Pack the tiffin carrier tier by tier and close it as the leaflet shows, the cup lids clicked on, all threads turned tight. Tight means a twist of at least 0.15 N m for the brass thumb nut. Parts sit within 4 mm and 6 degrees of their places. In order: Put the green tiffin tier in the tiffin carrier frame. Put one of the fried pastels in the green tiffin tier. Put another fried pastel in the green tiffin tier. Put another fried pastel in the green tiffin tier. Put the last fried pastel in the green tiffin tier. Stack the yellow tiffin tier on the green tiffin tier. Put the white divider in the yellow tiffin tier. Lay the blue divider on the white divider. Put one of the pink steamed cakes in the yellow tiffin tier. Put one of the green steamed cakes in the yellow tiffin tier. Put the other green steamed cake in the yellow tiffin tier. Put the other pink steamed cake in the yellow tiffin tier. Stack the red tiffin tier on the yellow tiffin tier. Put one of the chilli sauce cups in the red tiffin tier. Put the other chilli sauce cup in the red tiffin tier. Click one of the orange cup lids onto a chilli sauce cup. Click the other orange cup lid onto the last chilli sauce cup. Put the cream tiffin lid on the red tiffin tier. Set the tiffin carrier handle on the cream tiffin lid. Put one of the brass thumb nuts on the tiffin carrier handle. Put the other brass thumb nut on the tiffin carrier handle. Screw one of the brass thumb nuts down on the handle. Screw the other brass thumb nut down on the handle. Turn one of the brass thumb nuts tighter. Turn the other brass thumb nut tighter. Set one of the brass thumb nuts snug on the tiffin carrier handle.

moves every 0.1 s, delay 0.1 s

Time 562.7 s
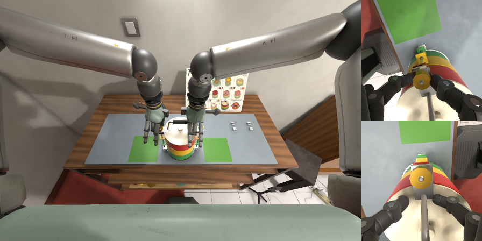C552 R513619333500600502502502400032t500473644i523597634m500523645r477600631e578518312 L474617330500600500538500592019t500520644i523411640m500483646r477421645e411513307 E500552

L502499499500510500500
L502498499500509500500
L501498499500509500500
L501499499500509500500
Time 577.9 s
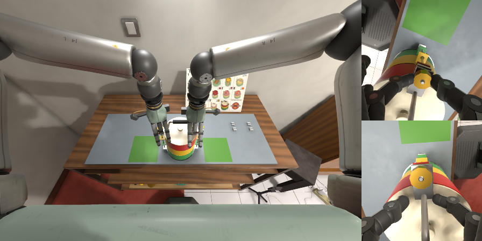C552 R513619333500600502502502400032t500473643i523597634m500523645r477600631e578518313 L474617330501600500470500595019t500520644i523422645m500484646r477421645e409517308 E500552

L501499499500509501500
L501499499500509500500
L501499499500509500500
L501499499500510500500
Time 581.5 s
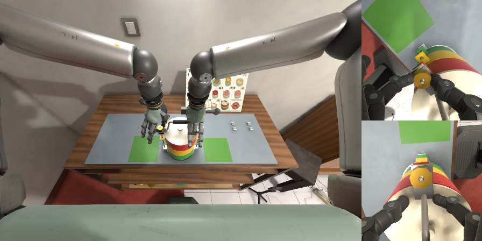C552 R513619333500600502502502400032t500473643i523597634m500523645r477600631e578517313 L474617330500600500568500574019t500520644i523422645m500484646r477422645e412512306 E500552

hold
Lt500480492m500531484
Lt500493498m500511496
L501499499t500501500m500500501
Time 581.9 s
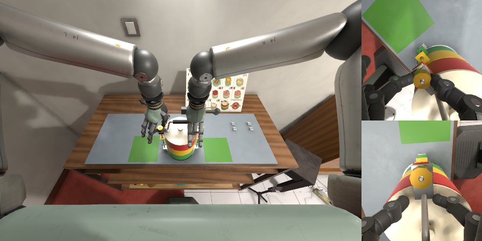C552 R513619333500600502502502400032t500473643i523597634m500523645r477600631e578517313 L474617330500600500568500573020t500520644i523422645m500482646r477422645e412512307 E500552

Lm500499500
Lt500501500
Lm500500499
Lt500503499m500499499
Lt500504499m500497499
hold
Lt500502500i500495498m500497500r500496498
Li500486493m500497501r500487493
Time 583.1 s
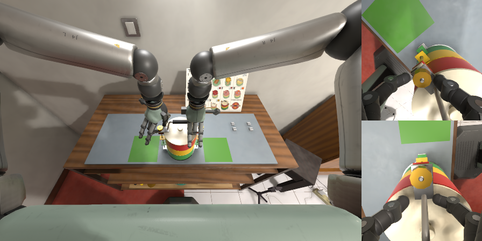C552 R513619333500600502502502400032t500473643i523597634m500523645r477600631e578518313 L474617330500600500568500573032t500526644i523407637m500476647r477406636e412512307 E500552

Lr500496496
Lr500498498
Li500498498r500498498
Lr500496496
Li500497497
hold
L501500500500497500500
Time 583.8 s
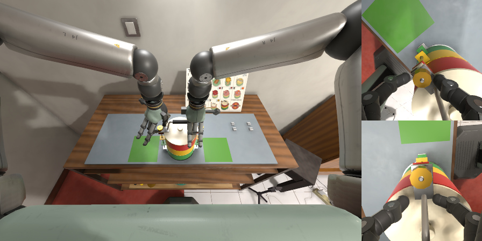C552 R513619333500600502502502400032t500473643i523597634m500523645r477600631e578518313 L474617330500600500568500573032t500526645i523400631m500476647r477400632e412512307 E500552

L501500500500493500500
L500500500500484500500e499502501
L500500500500473500500
L500500500500460500500
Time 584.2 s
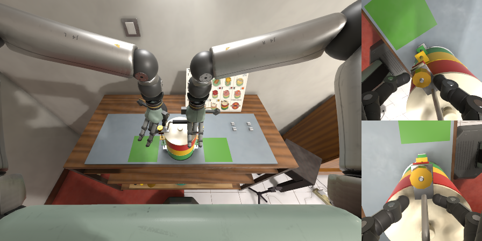C552 R512619333500600502502502400032t500473643i523597634m500523645r477600631e578518313 L474617330500600500554500584032t500526645i523400631m500476647r477400632e412512307 E500552

L500500500500451500500e497508503
L500500500500447500500
L500500500500446500500
L501500500501446500500e497509503
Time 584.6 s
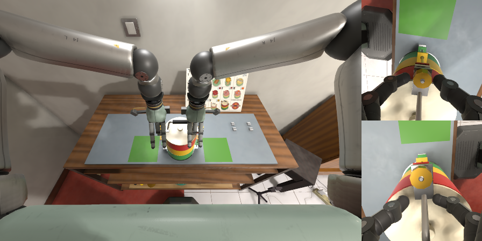C552 R512619333500600502502502400032t500473643i523597634m500523645r477600631e578518313 L474617330500600500484500599032t500526645i523400631m500476647r477400632e410516308 E500552

L500500499500449500500
L500500499500469500500
L500500500500489500500
hold
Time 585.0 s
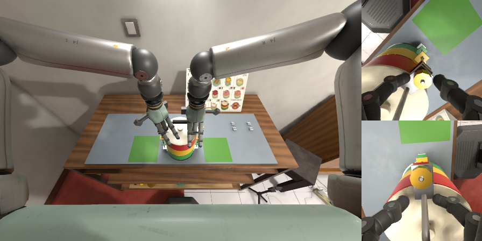C552 R513619333500600502502502400032t500473643i523597634m500523645r477600631e578518313 L474617330500600500432500573032t500526645i523400631m500476647r477400632e409519309 E500552

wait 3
Lt500496500i500498498m500504500r500497497
Lt500495500m500505500
Lt500495500m500505500
Lt500500499m500505500
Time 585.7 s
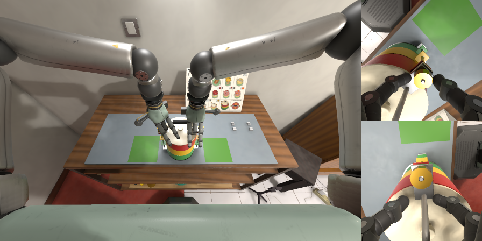C552 R513619333500600502502502400032t500473643i523597634m500523645r477600631e578518313 L474617330500600500432500573028t500524645i523400632m500478647r477401632e409519309 E500552

Lt500501500i500497497m500505500
Lt500498499m500502499
Lt500487496i500498499m500516493r500498498
Lt500477491i500501501m500530485r500501501
Lt500471486i500505504m500538477r500504503
Lt500472487i500506505r500506504
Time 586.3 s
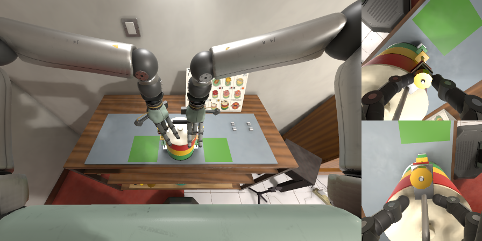C552 R512619333500600502502502400032t500473643i523597634m500523645r477600631e578518313 L474617330500600500432500573021t500522644i523400632m500483646r477402633e409519309 E500552

L500499499500502500500i500507505m500538478r500506504
L500499499500506500500i500506504r500507504
L501499500500508500500i500505503r500507504
L501499500500509500500i500506504r500507504
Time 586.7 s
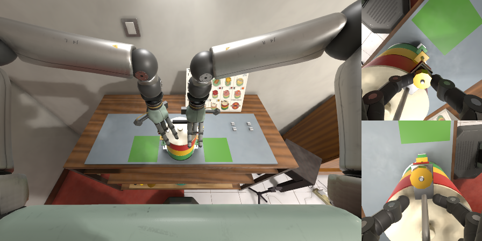C552 R513619333500600502502502400032t500473643i523597634m500523645r477600631e578517313 L474617330500600500435500576019t500520644i523408638m500483646r477409638e408519309 E500552

L501499500500509500500i500507504r500507504
L500499499500509500500r500507504e503495499
L500499499500509500500r500507503
L500499499500509500500i500504502
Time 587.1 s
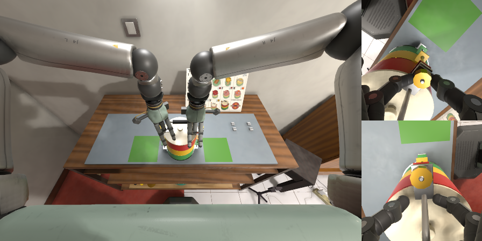C552 R513619333500600502502502400032t500473643i523597634m500523645r477600631e578518313 L474617330501600500446501584019t500520644i523416642m500483646r477417643e409518308 E500552

L501499500500509500500
L501499500500509500500
L501499499501508500500i500503501
L500499499501506500500
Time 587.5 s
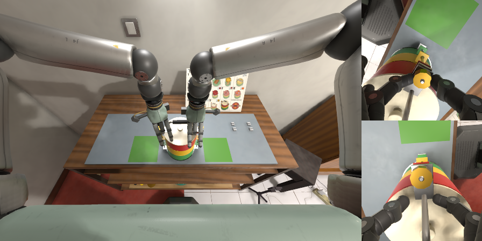C552 R513619333500600502502502400032t500473643i523597634m500523645r477600631e578518313 L474617330501600499457501590019t500520644i523419644m500483646r477422645e409517308 E500552

L500499500500504500500
L501499500500503501500
L501499500500503501500
L500499500500503500500
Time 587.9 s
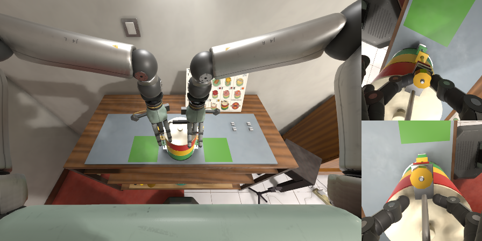C552 R513619333500600502502502400032t500473643i523597634m500523645r477600631e578518313 L474617330500600500463500593019t500520644i523421645m500483646r477422645e409517308 E500552

L500499499500505500500
L500499499500507500500
L501499500500509500500
L501499500500509500500
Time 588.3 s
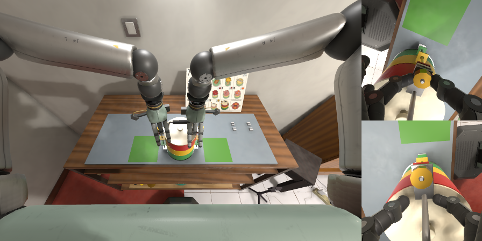C552 R513619333500600502502502400032t500473643i523597634m500523645r477600631e578518313 L474617330500600500470500595019t500520644i523421645m500483646r477422645e409517308 E500552

L500499499500509500500
L500499499500509500500
L501499500500508500500
L501499500500506500500
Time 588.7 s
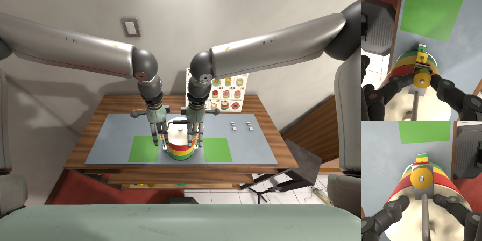C552 R512619333500600502502502400032t500473643i523597634m500523645r477600631e578518313 L474617330500600500483500599019t500520644i523421645m500483646r477422645e409516308 E500552

L501499500501504500500
L501499500501503500500
L501499500500504500500
L500499500500504500500
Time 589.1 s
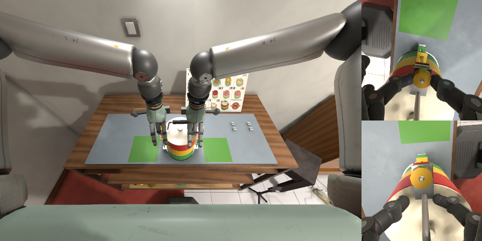C552 R513619333500600502502502400032t500473643i523597634m500523645r477600631e578518313 L474617330500600500489500599019t500520644i523421645m500483646r477422645e410516308 E500552

L500499499500503500500
L501499499500503500500
L501499500500504500500
L500499500500504500500
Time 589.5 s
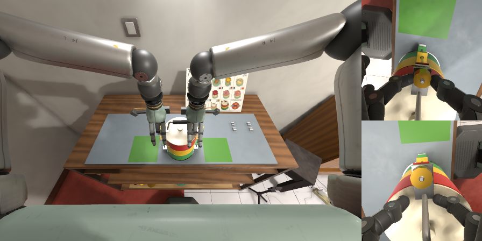C552 R512619333500600502502502400032t500473643i523597634m500523645r477600631e578518313 L474617330501600500494500600019t500520644i523421645m500483646r477422645e410516308 E500552

L500499500500504500500
L501499500500503500500
L501499500500505501500
L501499499501507500500
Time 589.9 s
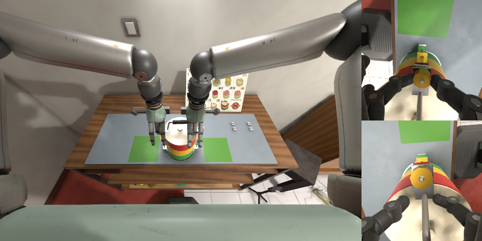C552 R512619333500600502502502400032t500473643i523597634m500523645r477600631e578518313 L474617330501600500499500600019t500520644i523421645m500483646r477422645e410516308 E500552

L501499499501509500500e501495498
L500499500500510500500
L500499500500510500500
L501499500500509500500
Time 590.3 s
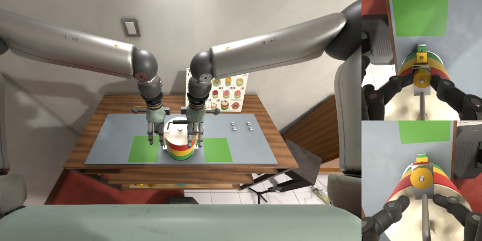C552 R513619333500600502502502400032t500473643i523597634m500523645r477600631e578518313 L474617330500600500511500599019t500520644i523421645m500483646r477422645e410515307 E500552

L501499500500509500500
L501499500500509500500
L501499500500508500500
L501499499500506500500
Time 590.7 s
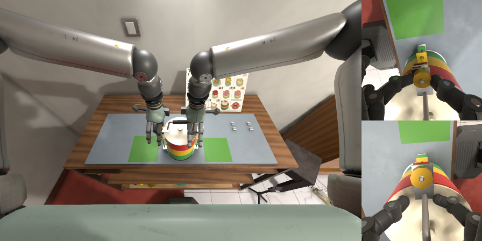C552 R513619333500600502502502400032t500473643i523597634m500523645r477600631e578518313 L474617330500600500524500597019t500520644i523421645m500483646r477422645e411514307 E500552

L501499499500504500500
L501499500500504500500
L501499500500504500500
L501499500501503500500
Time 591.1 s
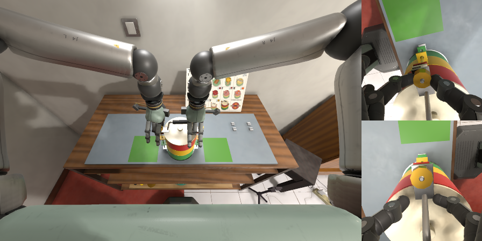C552 R513619333500600502502502400032t500473643i523597634m500523645r477600631e578518313 L474617330500600500530500595019t500520644i523421645m500483646r477422645e411514307 E500552

L501499499501504500500
L501499500500507500500
L501499500500510500500
L501499500500510500500
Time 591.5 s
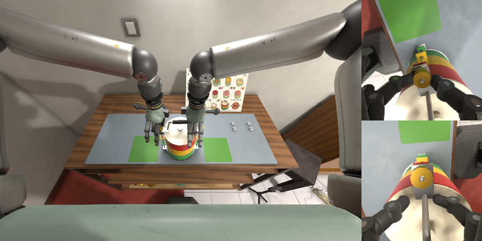C552 R513619333500600502502502400032t500473643i523597634m500523645r477600631e578518313 L474617330500600500537500593019t500520644i523421645m500483646r477422645e411514307 E500552

L501499500500508500500
L501499500500505500500
L501499499500504500500
L500499499500504500500
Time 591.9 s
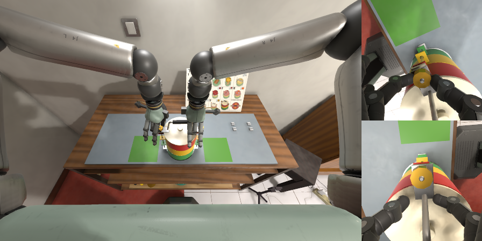C552 R513619333500600502502502400032t500473643i523597634m500523645r477600631e578518313 L474617330500600500547500589019t500520644i523421645m500483646r477422645e411513307 E500552

L500499500500504500500
L501499500500504500500
L501499499501503500500
L501499500501503500500
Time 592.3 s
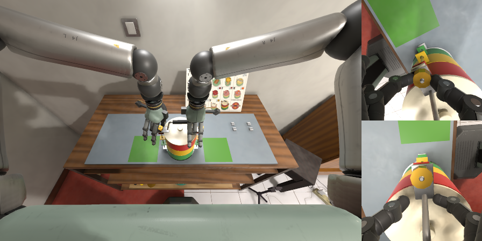C552 R513619333500600502502502400032t500473643i523597634m500523645r477600631e578518313 L474617330500600500551500586019t500520644i523421645m500483646r477422645e411513307 E500552

L500499500500504500500
L500499500500504500500
L501499500500504500500
L501499500500504500500
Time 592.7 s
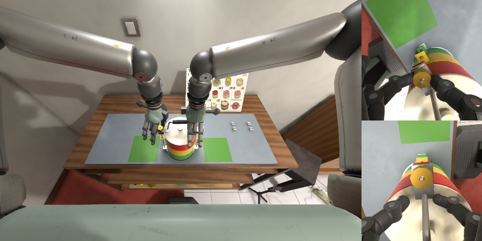C552 R513619333500600502501502400032t500473643i523597634m500523645r477600631e578518313 L474617330501600500554500584019t500520644i523421645m500483646r477422645e411513307 E500552

L501499500500504500500
L500499500500504500500
L500499499500504500500e503496499
hold
